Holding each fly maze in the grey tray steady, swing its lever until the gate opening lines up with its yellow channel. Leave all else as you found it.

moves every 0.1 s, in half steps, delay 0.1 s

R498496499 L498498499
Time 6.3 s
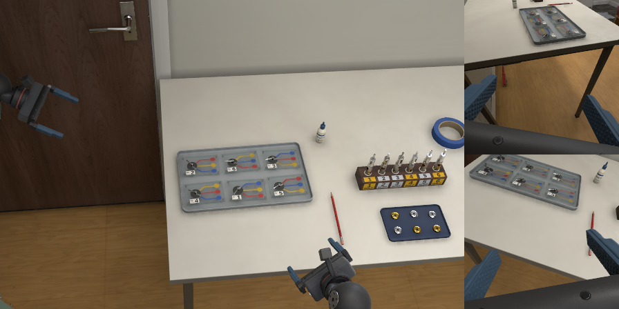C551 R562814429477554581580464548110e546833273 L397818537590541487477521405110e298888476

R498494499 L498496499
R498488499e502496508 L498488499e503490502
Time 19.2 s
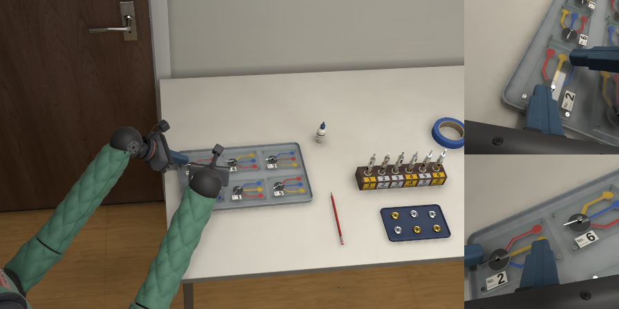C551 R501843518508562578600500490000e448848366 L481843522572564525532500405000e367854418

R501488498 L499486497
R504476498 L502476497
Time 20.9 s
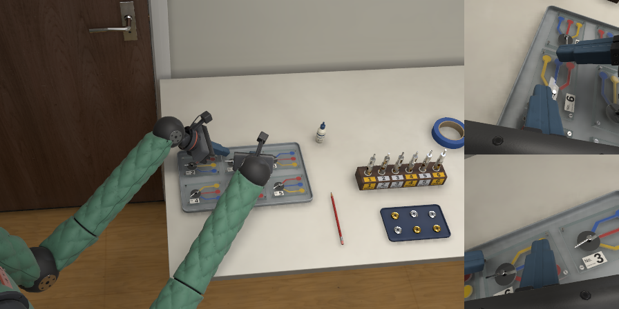C551 R530840528504562578600500495000e466838380 L511839528575562520525501403000e387847431

R499506497502498501500 L499506497
R501514496 L501512496
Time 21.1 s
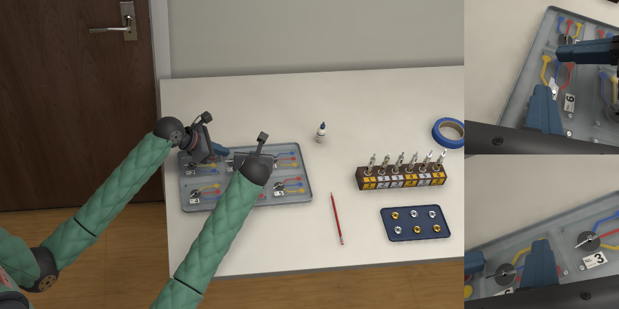C551 R530841528503562578600500495000e466838380 L511841528575562520525501403000e387847431

R501514496501500498500 L501512496497500501500
R498510499 L499508494
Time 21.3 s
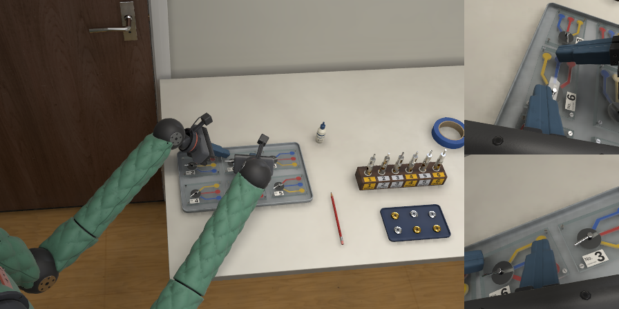C551 R530843528504562579600500495000e465838379 L511842528575563519525499403000e387847430

R498504499500500500500 L498502492500500500500
L499500487
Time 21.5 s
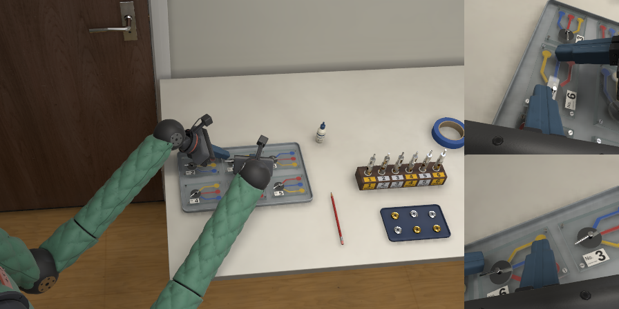C551 R530843528504561579600500495000e465838379 L511842527575563519525500403000e387847429

L502498482
L504498481
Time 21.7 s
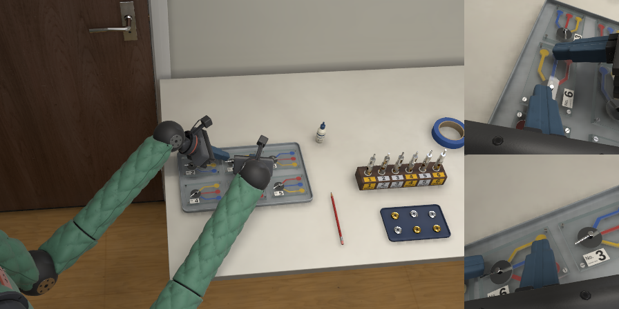C551 R530843528504561579600500495000e465838379 L512842525575563520525500403000e387847428

L504498483
L503498488
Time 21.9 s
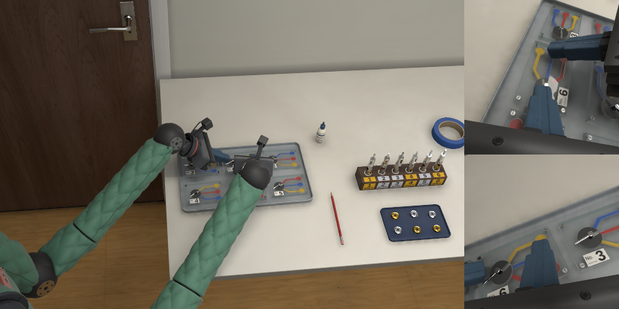C551 R530843528504561579600500495000e465838379 L512843524575563520525500403000e387847427

L503496492
L501496496
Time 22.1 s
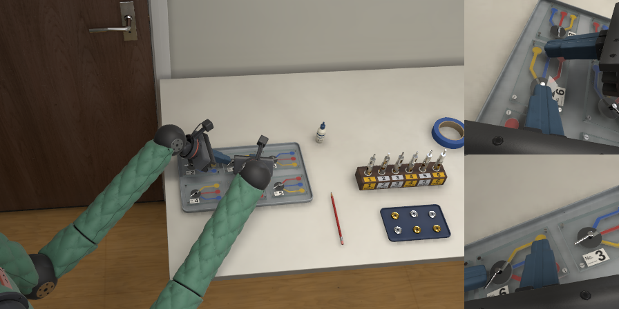C551 R530843528504561579600500495000e465838379 L512843523575563520525500403000e387847426

L499496497
hold
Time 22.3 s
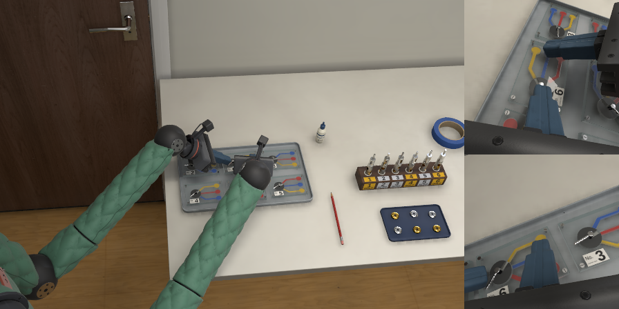C551 R530843528504561579600500495000e465838379 L512843523575563520525500403000e387847426

hold
R498488499 L498486499
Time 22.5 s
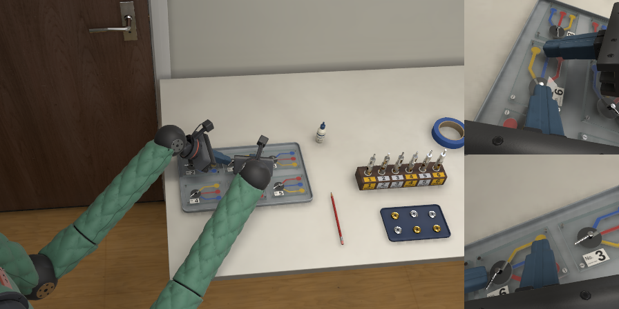C551 R530843528504561579600500495000e465838379 L512842523575563520525500403000e387847426

R498476496 L499476497
R500472486 L503476485500502500500e506498509
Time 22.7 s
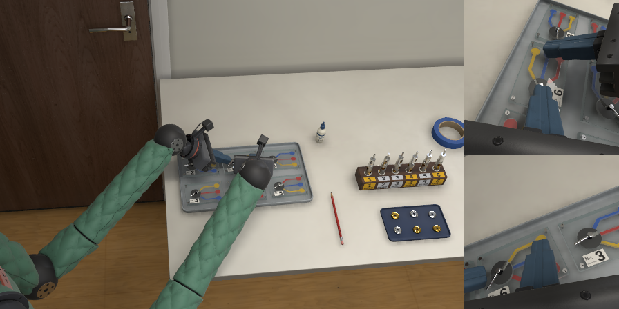C551 R530841528504562579600500495000e465838380 L512840523575563520525500403000e388847426

R503482471500502500500e512504486 L507484468500504500500e498500506
R507488447498504499500 L512488447500506500500e489504502
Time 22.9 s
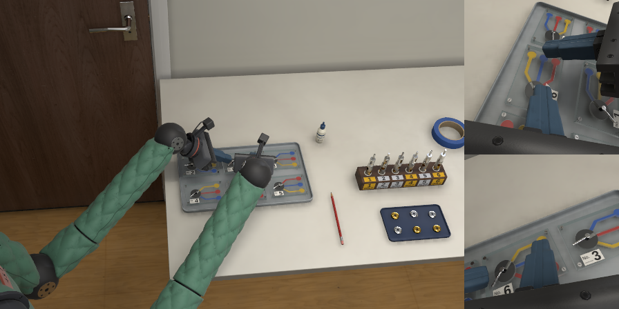C551 R531839525504562579600500495000e466839377 L513839520576563519524500403000e387848426

R511488427498504499500 L519486426500508500500e494504488
R512490419500504500500 L521490417500508500500e490504486
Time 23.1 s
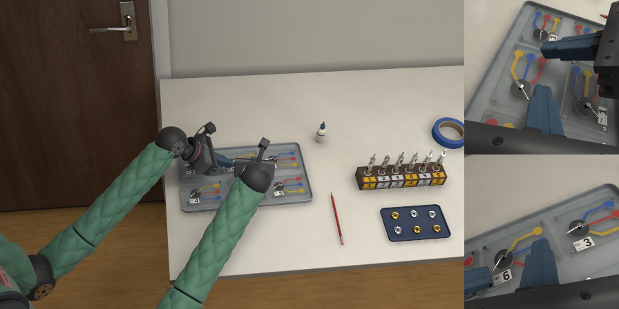C551 R532838515506562578600499493000e465842372 L516837510576563516521500402000e386849424

R511496420499504502500 L522496418500508500500e489504488
R509502426499504502500 L520502424500508500500e494504484
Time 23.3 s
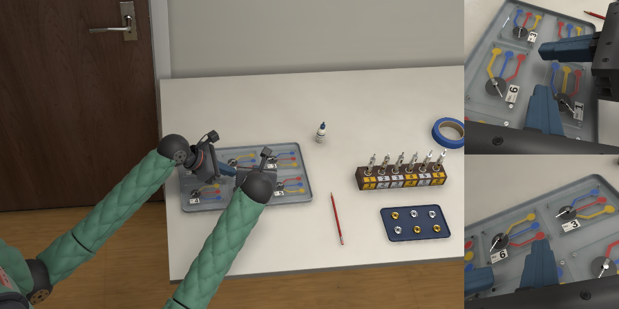C551 R533838507507563578600500491000e464844366 L518837501576563514518500402000e384849422

R510506436500504500500 L516504434500508500500e491504496
R507508451498504499500 L512504447e489504502
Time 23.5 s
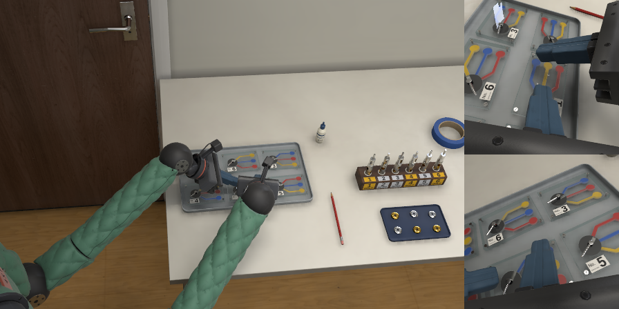C551 R534839500508563578599500489000e463847360 L520838495577563512516500401000e382850420

R503504468 L505504467500504500500
R501502481 L502504482
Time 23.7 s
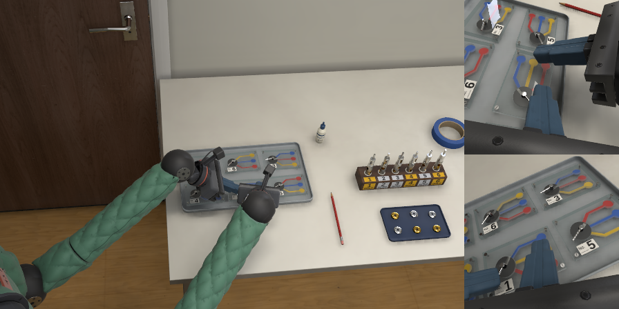C551 R535839498509563577599500489000e463848358 L520839492577563511515500401000e381850420

R501500491 L501500491
hold
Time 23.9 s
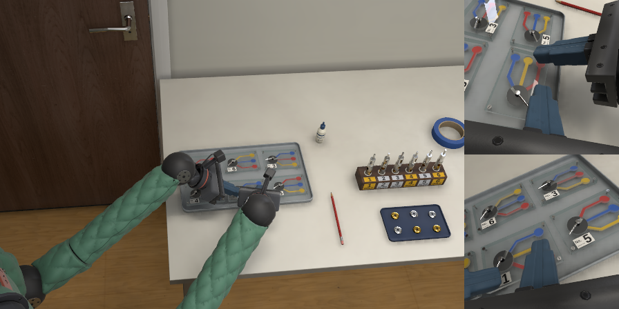C551 R535840497509563577599500489000e463848357 L521839491577563511514500401000e381851419

hold
hold
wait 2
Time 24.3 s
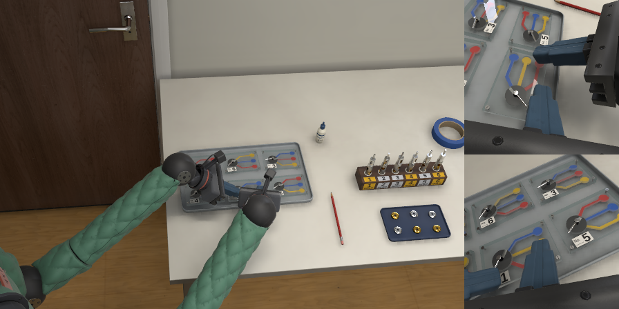C551 R535840497509563577599500489000e463848357 L521839491577563511514500401000e381851419

R494496501 L496498502
hold
hold
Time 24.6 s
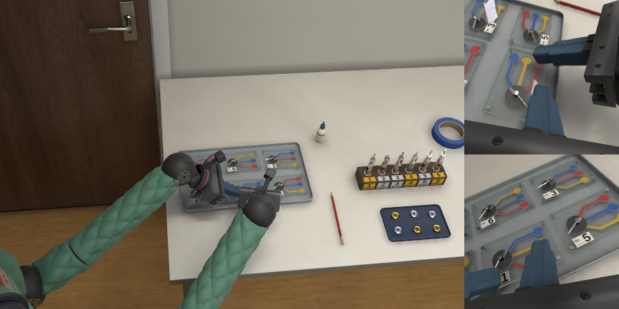C551 R535840497509563577599500489000e462848357 L521839491577563511514500401000e381851419

hold
R499508502 L497506501
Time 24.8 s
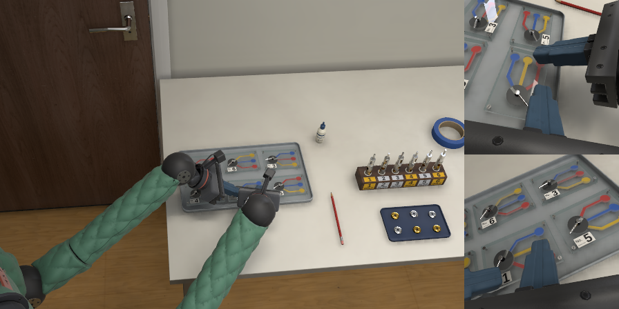C551 R535840497509563577599500489000e462848357 L521839491577563511514500401000e381851419

R501518503499502502500 L499514502
R501516503 L498514503
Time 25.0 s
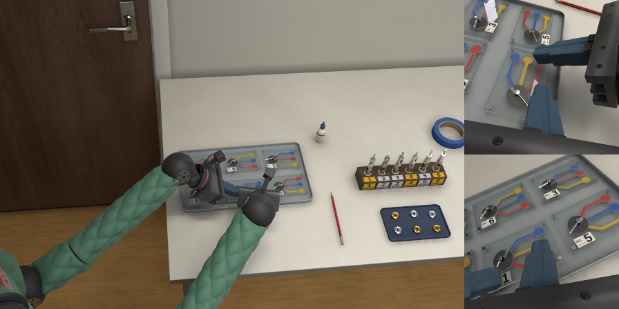C551 R535842497509563577599500488000e462848357 L521841491577563511514500401000e381851419

R500508500500500500500 L496508502
R498502499 L491502503
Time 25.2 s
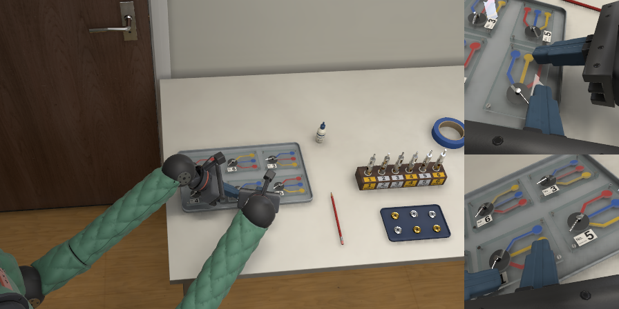C551 R535843498509563577599500488000e462848357 L520842492577563511514500401000e380851419

L487498505
L483498510
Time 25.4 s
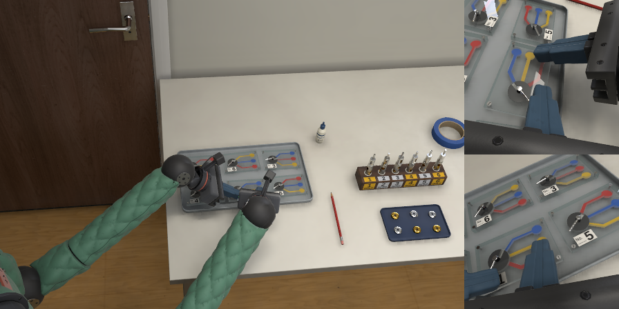C551 R535843498509563577599500489000e462848357 L520842492577563511514500401000e379851419

L483498515
L485498514e495498521
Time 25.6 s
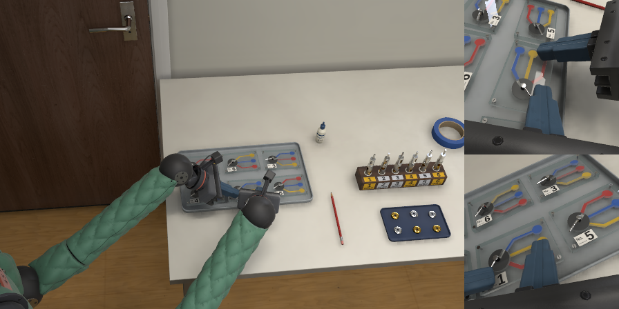C551 R535843498509563577599500488000e462848357 L518842493577563511514500401000e378851420

L490498510
L495496507
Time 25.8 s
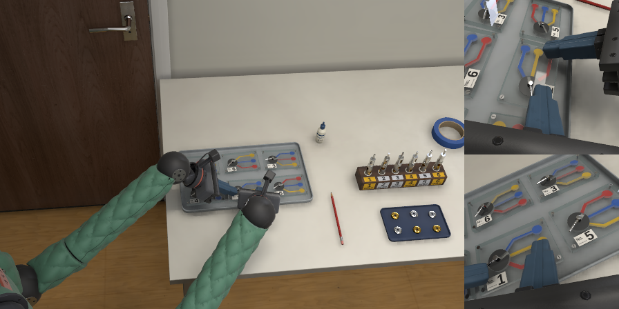C551 R535843498509563577599500488000e462848357 L517843495577563511514500401000e377851421

L496496502
L497496501
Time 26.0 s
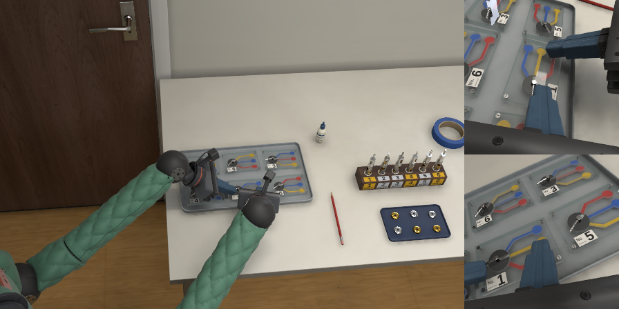C551 R535843498509563577599500488000e462848357 L516842496577563511514500401000e377851422

hold
hold
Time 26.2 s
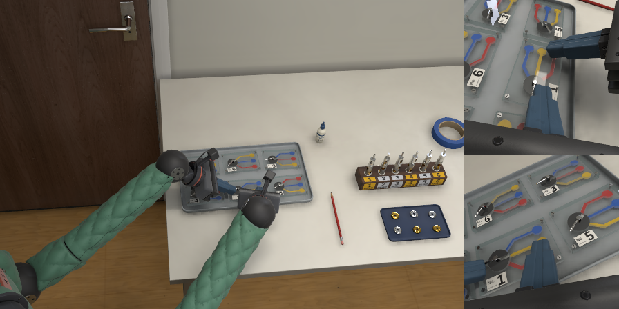C551 R535843498509563577599500488000e462848357 L516842496577563511514500401000e377851422

hold
hold
L501498498
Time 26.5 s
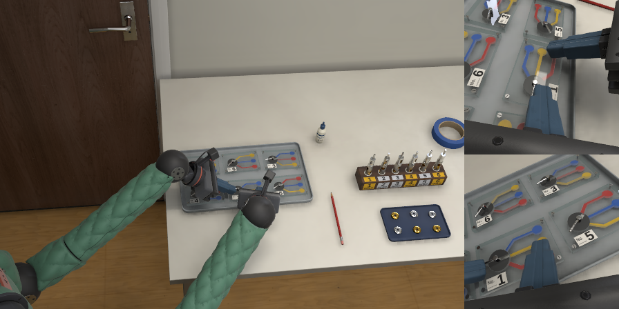C551 R535843498509563577599500488000e462848357 L516842496577563511514500401000e377851422

hold
hold
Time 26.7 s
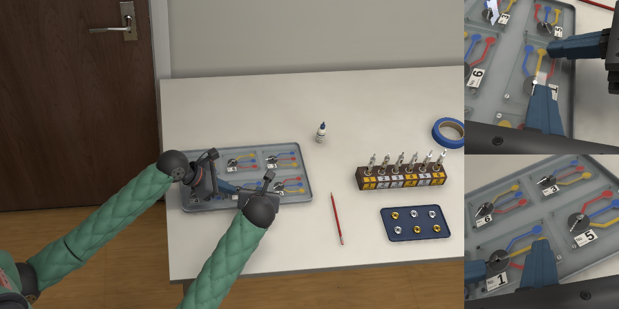C551 R535843498509563577599500488000e462848357 L517843496577563511514500401000e377851422

L498496499
hold
L498494499
R498488499 L498486499
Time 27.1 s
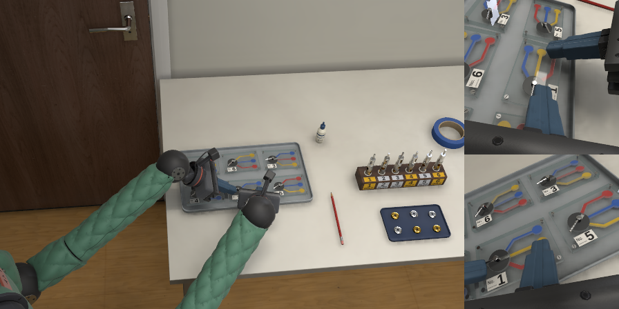C551 R535843498509563577599500488000e462848357 L517842496577563511514500401000e378851422

R501476498 L500478500
R511474502 L510480500
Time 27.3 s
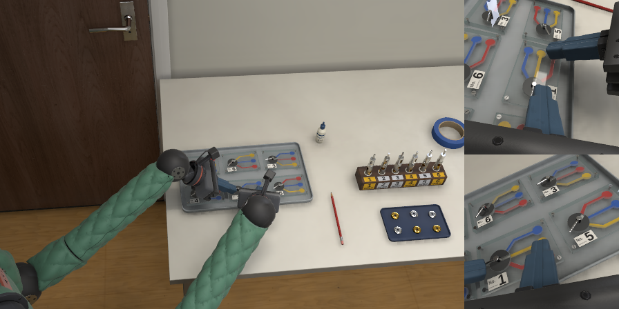C551 R535841498509563577599500488000e462848358 L517840496577563511514500401000e378851422

R524482507500498500500 L527484499500502500500
R546486517 L550486501
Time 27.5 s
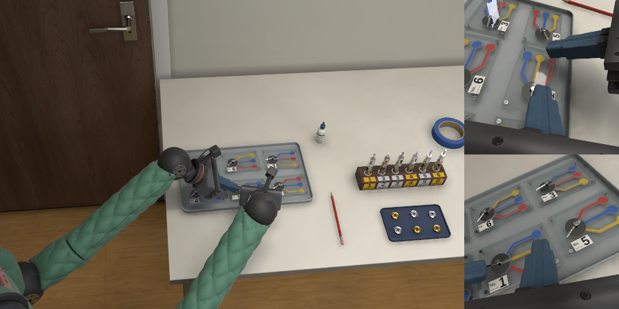C551 R538839499508563577599500489000e464847359 L519839496577563510514500401000e381850423

R565488523501496498500e563472529 L571486503501502498500e558476528
R572492525503494499500e567468529 L580492504501504498500
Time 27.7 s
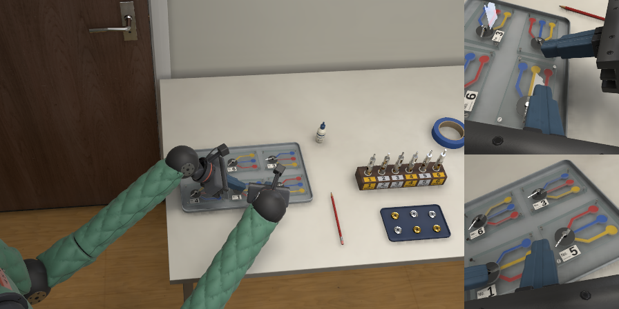C551 R547838502507563577600500491000e470844362 L530838496577563510512500401000e387848425

R573496524e563466531 L581494502
R565498523500496500500 L573496499499502497500
